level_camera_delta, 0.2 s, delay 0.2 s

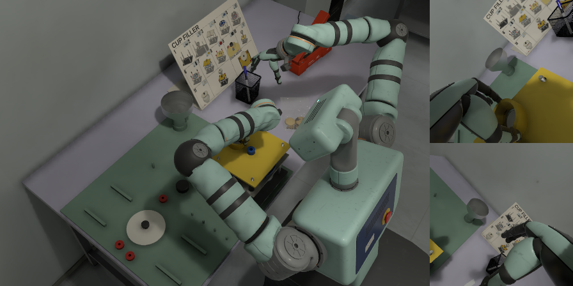R 151 898 1005, 0 100 0, -78 0 62, 81, tips 13 -10 103, 18 89 104, 3 90 105. L 60 1042 866, -1 100 -3, 78 -1 -63, 32, tips 12 -8 105, 12 -69 105, 5 -38 52. Base. Camera 1993, -1 78 63, 100 1 0

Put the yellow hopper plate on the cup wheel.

R500500500 L499502499500500500485t503466492i504532491m500500500 B500500500
